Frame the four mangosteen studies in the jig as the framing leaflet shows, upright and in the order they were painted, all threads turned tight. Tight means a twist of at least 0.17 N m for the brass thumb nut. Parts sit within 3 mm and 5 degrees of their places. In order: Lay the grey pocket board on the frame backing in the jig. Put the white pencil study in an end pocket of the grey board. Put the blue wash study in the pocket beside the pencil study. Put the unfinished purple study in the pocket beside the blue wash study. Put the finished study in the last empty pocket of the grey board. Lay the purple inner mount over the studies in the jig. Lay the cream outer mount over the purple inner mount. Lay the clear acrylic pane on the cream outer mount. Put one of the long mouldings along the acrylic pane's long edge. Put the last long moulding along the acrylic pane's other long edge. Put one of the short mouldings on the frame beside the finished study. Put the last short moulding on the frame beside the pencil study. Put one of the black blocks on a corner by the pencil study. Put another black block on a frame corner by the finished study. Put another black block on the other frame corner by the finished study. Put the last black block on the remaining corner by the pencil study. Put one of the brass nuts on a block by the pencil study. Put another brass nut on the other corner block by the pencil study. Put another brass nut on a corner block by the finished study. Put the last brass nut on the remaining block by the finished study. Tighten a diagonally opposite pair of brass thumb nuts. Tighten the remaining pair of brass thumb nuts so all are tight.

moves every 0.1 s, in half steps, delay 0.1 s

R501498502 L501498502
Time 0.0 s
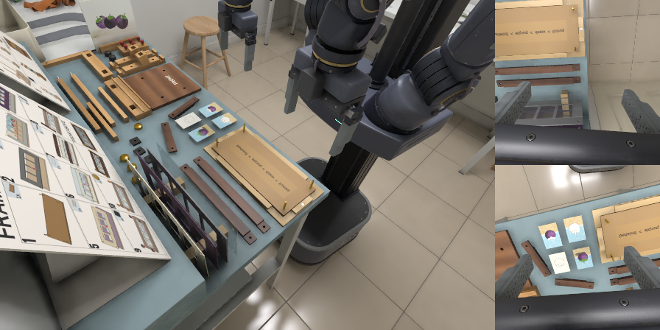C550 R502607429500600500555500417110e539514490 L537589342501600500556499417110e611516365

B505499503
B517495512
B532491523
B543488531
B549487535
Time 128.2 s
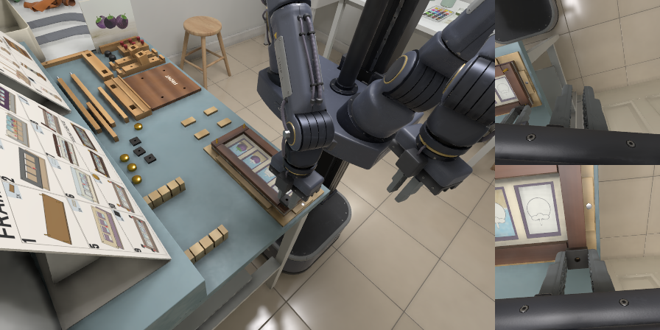C550 R538649344500600500566500425025e521540401 L583613326500600500537500407013e628511375

R499516503
R501518502
R501514502
R499506503
hold
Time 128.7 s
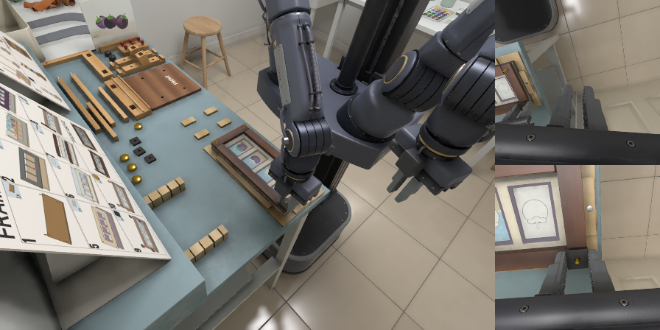C550 R538653344500600500566500425025e521542400 L583613326500600500537500407013e628511375

R499500503
hold
R499498503500500500510
hold
hold
R501500502
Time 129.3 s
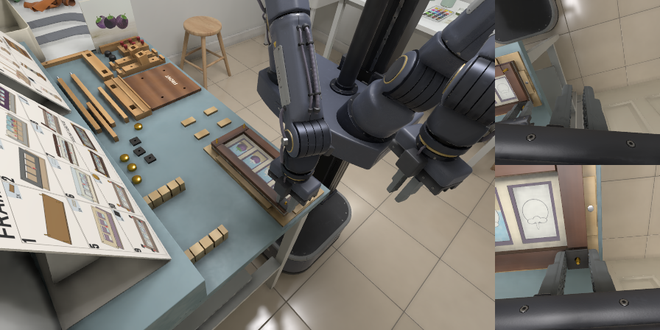C550 R537653344500600500566500425035e521542400 L583613326500600500537500407013e628511375

hold
hold
hold
R498476504
R490456506
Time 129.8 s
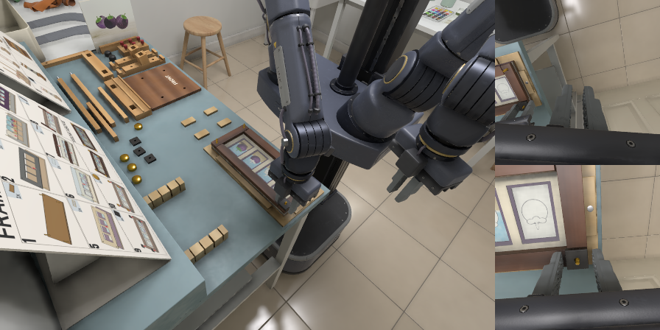C550 R537652344500600500566500425035e521541400 L583613326500600500537500407013e628511375

R461462520
R427480534
R410494540
R401498545
R403500544
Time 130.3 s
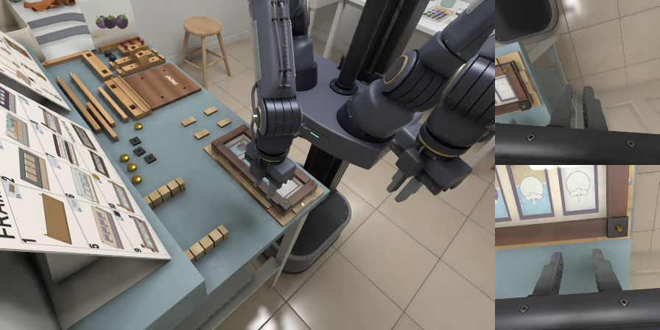C550 R518647352500600500566500425035e510535410 L582613326500600500537500407013e628511375

R401500545
R401500545
R400500544
R403500544e447504543
R399498547
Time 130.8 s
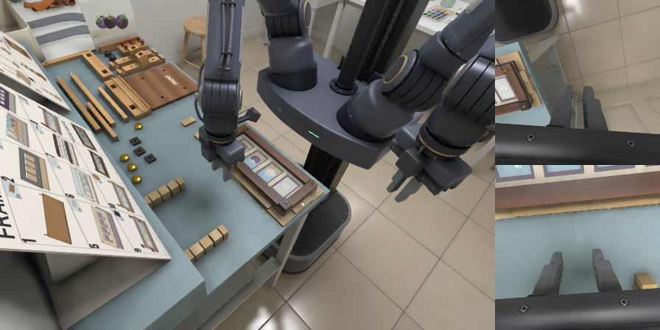C550 R491647364500600500566500425035e495535421 L583613326500600500537500407013e628511375

R403500544
R400500544
R400500544
R401500545
R403500544
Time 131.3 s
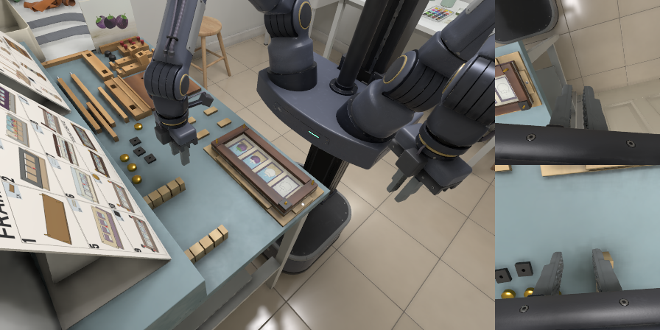C550 R464647376501600500566500425035e484538432 L582613326500600500537500407013e628511375

R406500542
R417510538
R439522527
R463532516
R486536508
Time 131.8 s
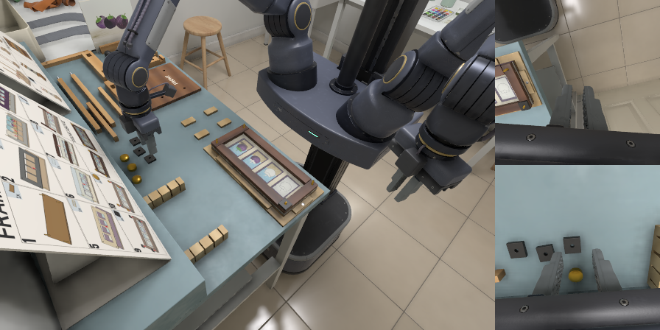C550 R445652384501600500566500425035e476544436 L582613327500600500537500407013e628511375

R499522503
hold
R501498502
hold
R501502502
R501516502
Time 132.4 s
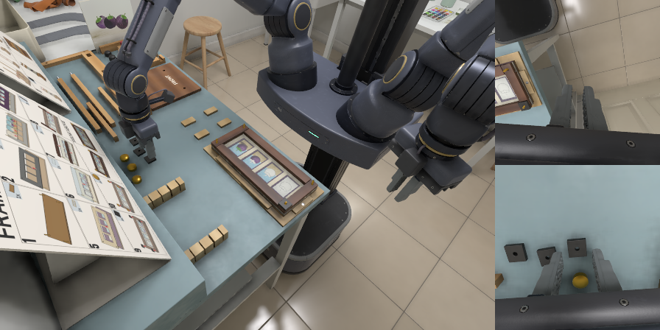C550 R444655384500600500566500425035e475546435 L582613327500600500537500407013e628511375

R501530502498500501500
R500534500
R501530502500498500497
R501516502
R499504503
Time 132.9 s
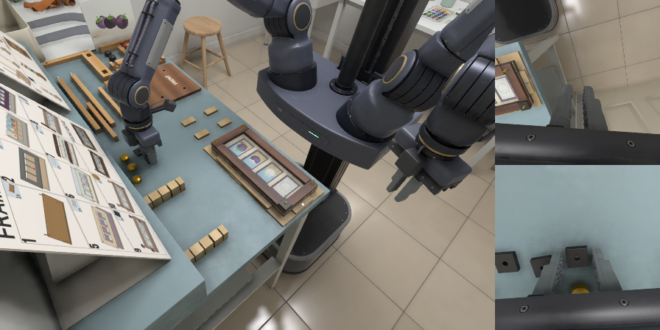C550 R444663384500600500567500426032e473550433 L582613326500600500537500407013e628511375

R499498503
hold
R501498502500502500482
hold
hold
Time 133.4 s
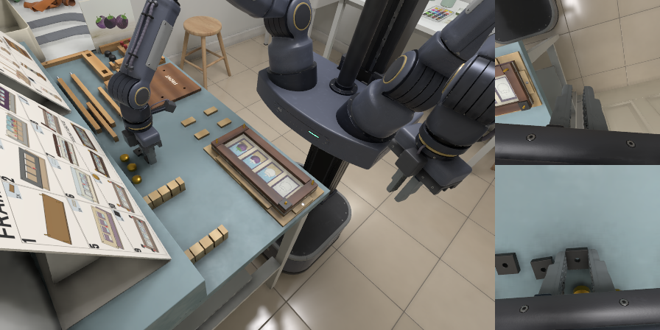C550 R444663384500600500566500425025e473550433 L582613327500600500537500407013e628511375

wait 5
R502498499
hold
R503500501
hold
hold
R501486502
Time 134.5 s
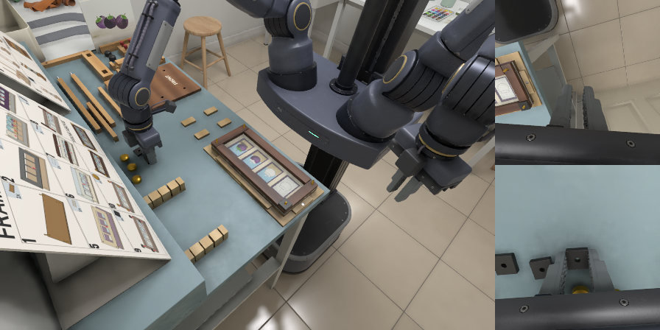C550 R444663384500600500566500425025e473550433 L582613327500600500537500407013e628511375

R501472502
R503448501
R507434503e512466523
R520434506
R541452509
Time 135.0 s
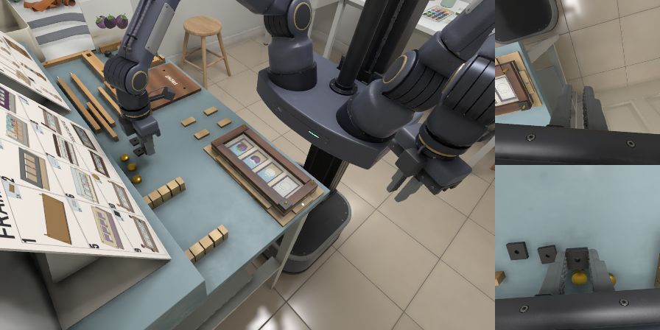C550 R446650384500600500566500425025e477542438 L582613327500600500537500407013e628511375

R570472513
R590490519
R601500522
R603502521
R605504521
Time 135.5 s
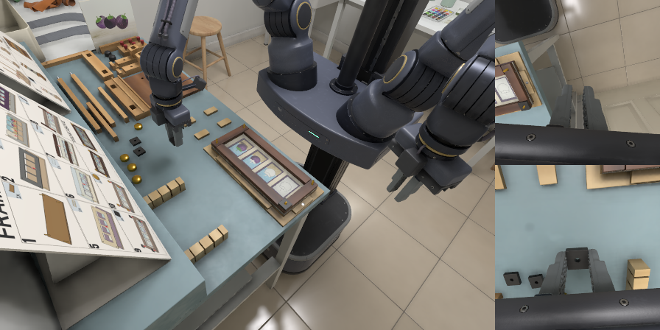C550 R469647389500600500566500425025e486531440 L583613327500600500537500407013e628511375

R601504522
R580502518
R555500513
R530500507
hold
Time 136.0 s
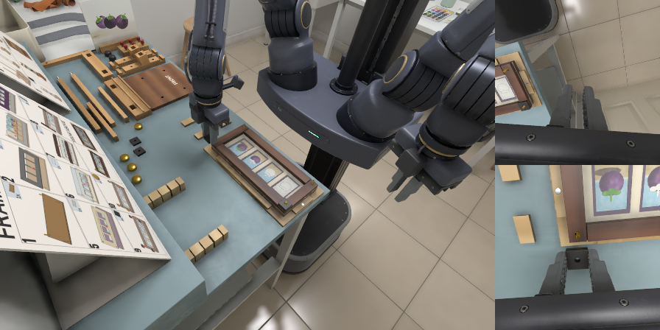C550 R488647392500600500566500425025e494525438 L583613326500600500537500407013e628511375

hold
hold
R505500504500498500500
R507502507
R512502511498498501500
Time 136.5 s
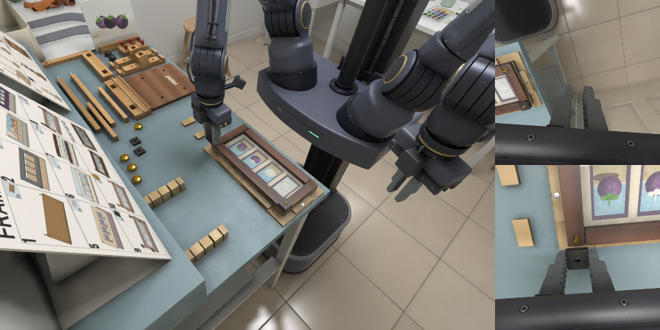C550 R489648393500600500567500426025e494525438 L582613326500600500537500407013e628511375

R516502514498498501500
R513502513500498500500
R509504511
R504504507
R502506503
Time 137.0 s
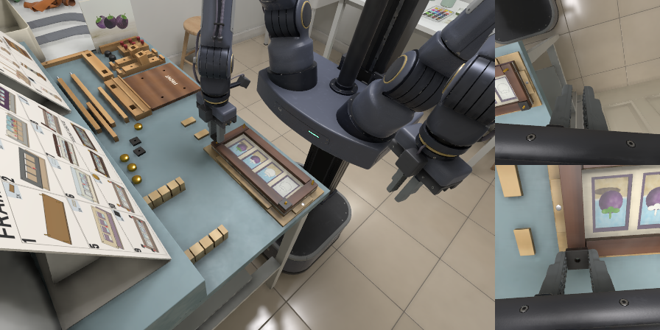C550 R492649395500600500568500426025e495525438 L583613326500600500537500407013e628511375

R501512502
R501518502
R501518502
R501514502
R500506500
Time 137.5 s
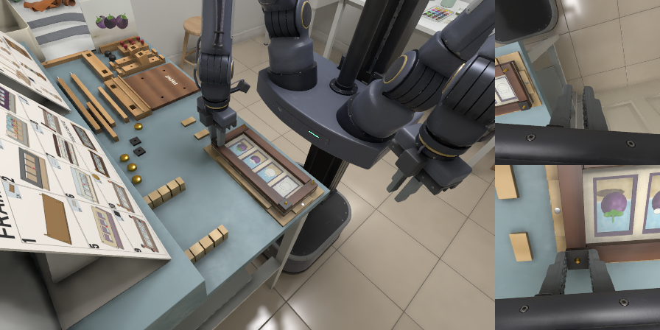C550 R492653395500600500568500426025e494527435 L582613326500600500537500407013e628511375

R501502502
hold
hold
R501500502500498500510
hold
hold
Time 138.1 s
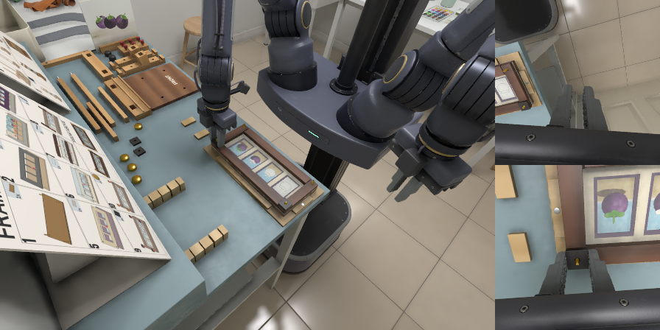C550 R492653395500600500568500427025e494527435 L583613326500600500537500407013e628511375

hold
hold
hold
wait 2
R499476503
R490458504
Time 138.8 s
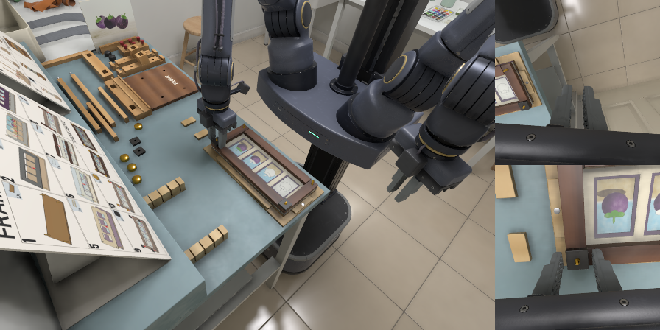C550 R492652395500600500568500427035e494526436 L582613326500600500537500407013e628511375

R461462506
R429482507500502500500
R407494509
R398498510e456526528
R398500510
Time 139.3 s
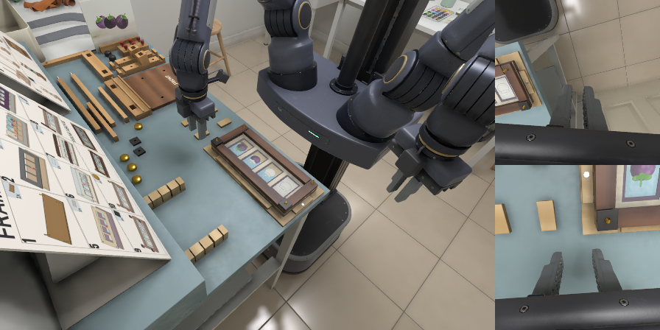C550 R472647397500600500568500426035e487528445 L582613326500600500537500407013e628511375

R399500512
R398500510498502501500
R399502512
R399500512501502502500
R402502509
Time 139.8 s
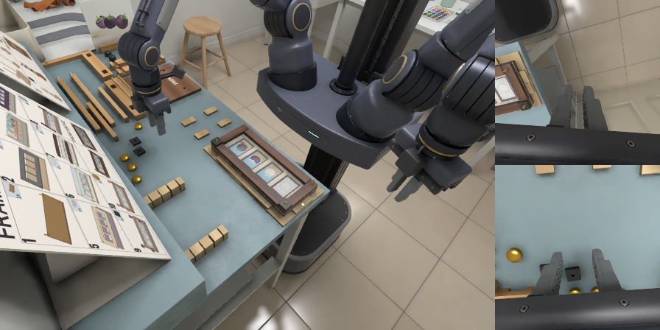C550 R444647400500600500567500426035e477537448 L582613327500600500537500407013e628511375

R417512507
R436524507
R467532504
R487534501
R498520501
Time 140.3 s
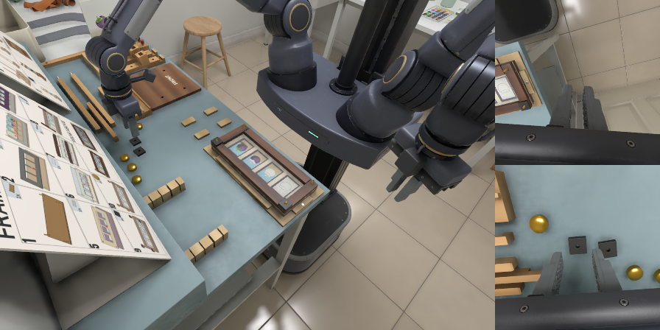C550 R429654401500600500567500426035e470547447 L582613327500600500537500407013e628511375

hold
hold
hold
R502516499
R502532499
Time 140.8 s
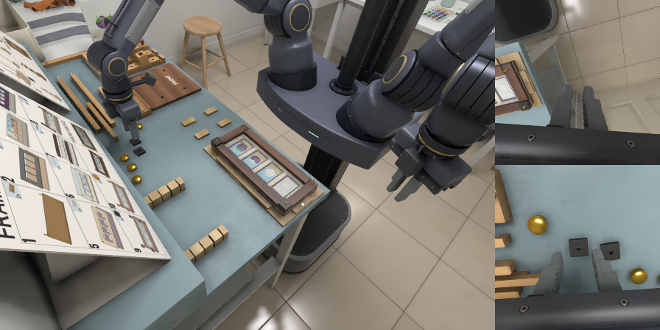C550 R429656401500600500567500426035e470548446 L582613327500600500537500407013e628511375

R501536502
R501530502500502500497
R503518501
hold
R503498501
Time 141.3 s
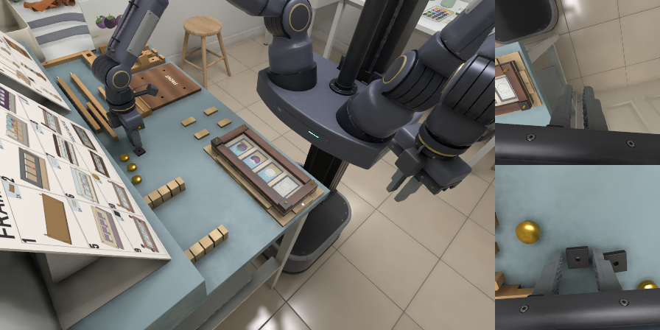C550 R430663400500600500566500425034e468551444 L582613327500600500537500407013e628511375

hold
R503498501500500500482
hold
hold
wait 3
R500488500
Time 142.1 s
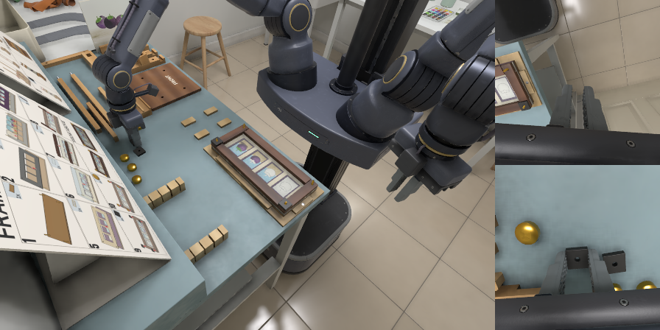C550 R430663400500600500566500425025e468551444 L582613327500600500537500407013e628511375

R501472502
R501448502
R506432501
R523436502
R544450506
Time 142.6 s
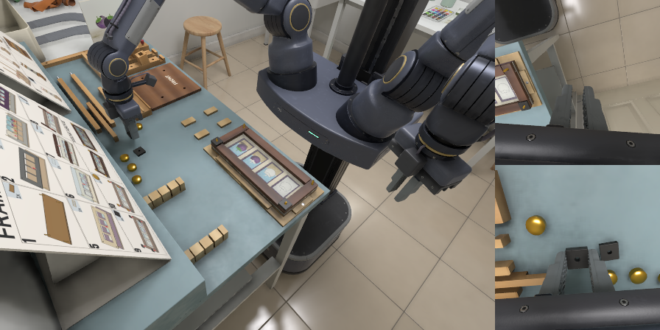C550 R430651400500600500566500425025e472543447 L582613327500600500537500407013e628511375

R570470510
R591488514
R600498513
R606502514e531464511
R604502515e531468509
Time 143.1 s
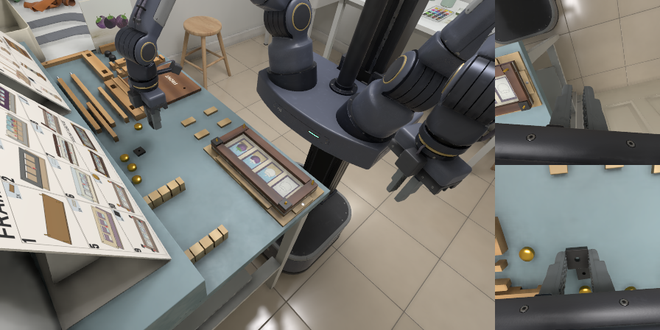C550 R452646403499600500566501425025e482531451 L582613327500600500537500407013e628511375

R604502515499498498500
R606500514
R605500512
R606502514
R604502515
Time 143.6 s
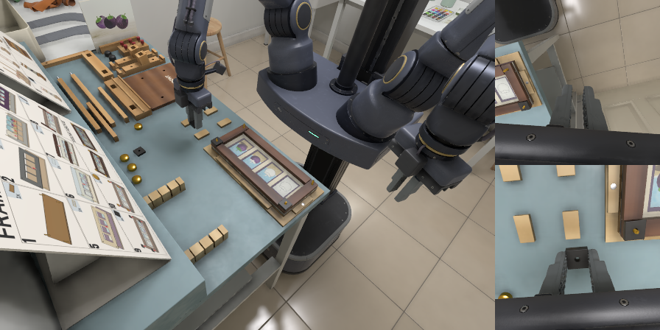C550 R481647407500600500567500426025e492523449 L582613327500600500537500407013e628511375

R604502515
R603502513
R582500510
R557500509
R530500507
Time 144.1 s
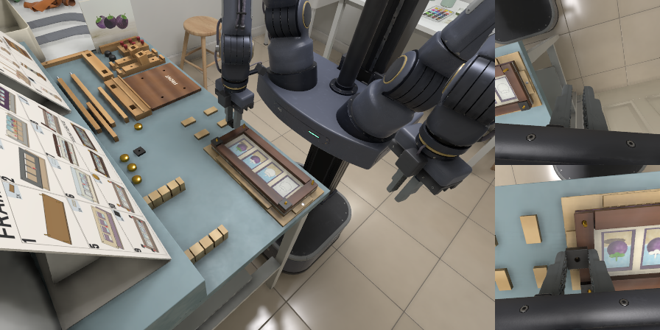C550 R506647410500600500567500426025e503518444 L583613326500600500537500407013e628511375

hold
hold
hold
hold
R507500507
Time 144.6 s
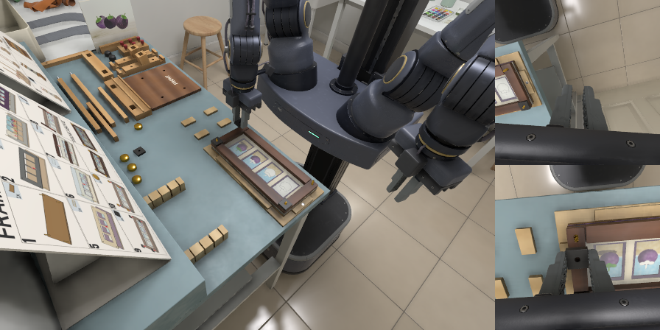C550 R508648410500600500567500425025e503518443 L582613326500600500537500407013e628511375

R515502512
R517504515
R516504514500502500500
R510506508
R503508505
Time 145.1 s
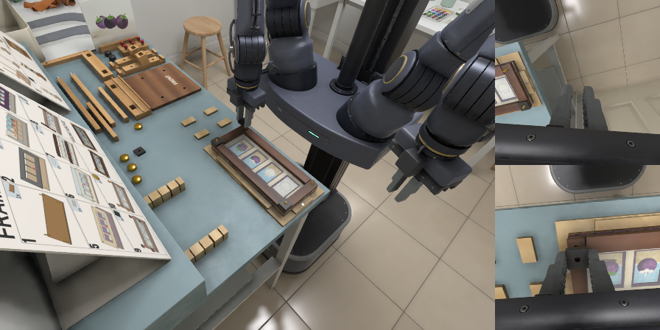C550 R511649413500600500566500425025e505518442 L583613326500600500537500407013e628511375

R502512503
R501516502
R501518502
R499516503
R501508502
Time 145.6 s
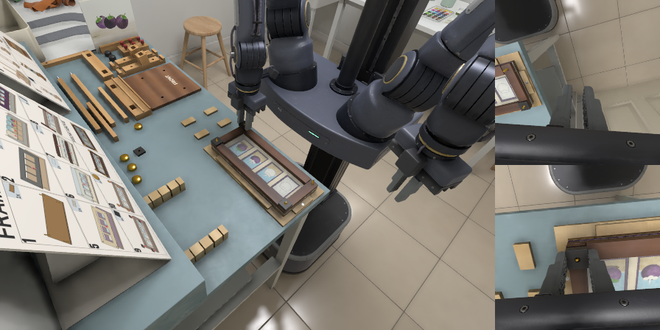C550 R511653413500600500566500425025e505520436 L582613326500600500537500407013e628511375

hold
hold
hold
R501500502500500500510
hold
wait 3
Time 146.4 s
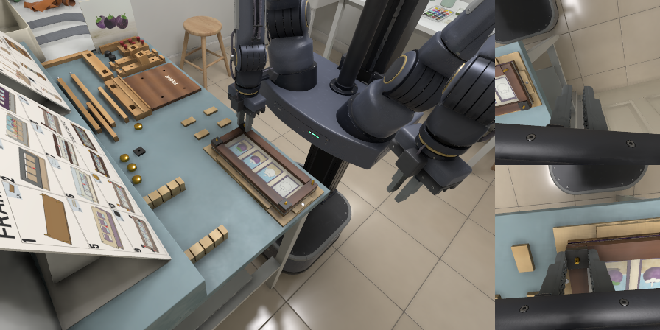C550 R511653413500600500566500425035e506520435 L582613326500600500537500407013e628511375

hold
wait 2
R497476502
R487456499498498501503
R458464489
R423484480500498500500
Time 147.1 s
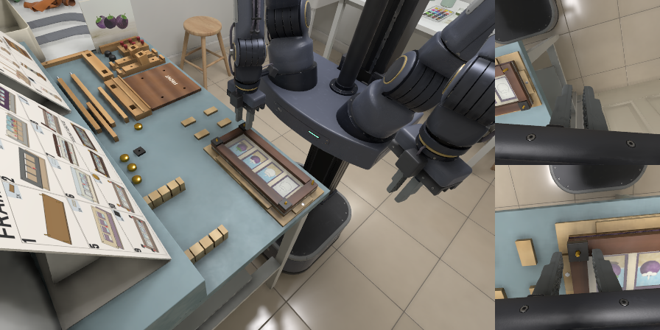C550 R509648412500600499567500426035e503518445 L583613327500600500537500407013e628511375

R402494472502496499500
R398500472
R397500470500496500500
R395500469
R398500472499496503500
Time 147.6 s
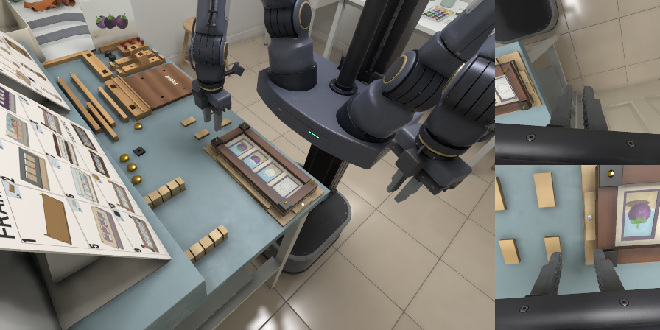C550 R482647404501600500569500428038e490525448 L582613326500600500537500407013e628511375

R398500472e455536500
R394500470498496501500
R397500470
R397500470500496500500
R399502471501496502500
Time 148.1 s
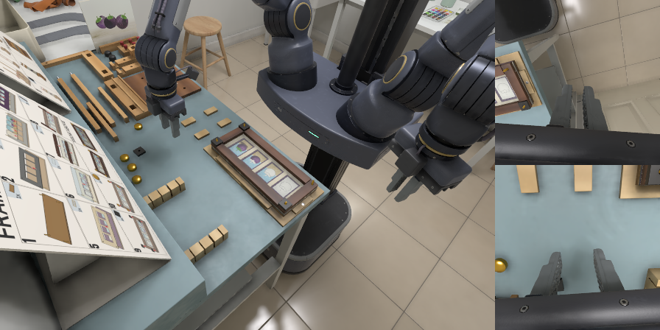C550 R454647396501600500571500430038e478536446 L582613327500600500537500407013e628511375

R413512474
R433522480498498501500
R460532489
R485536498
R498522501
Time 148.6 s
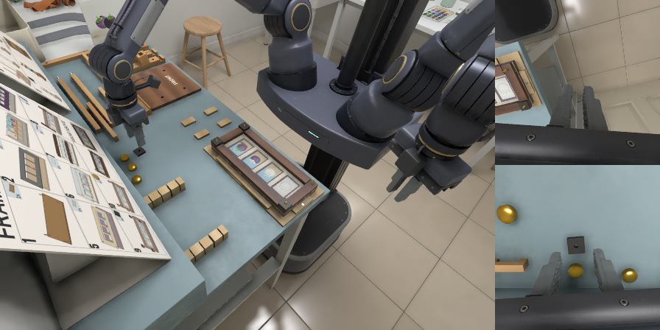C550 R435653390501600500573499431038e471548441 L582613327500600500537500407013e628511375

hold
hold
R501498502
R501502502
R501516502
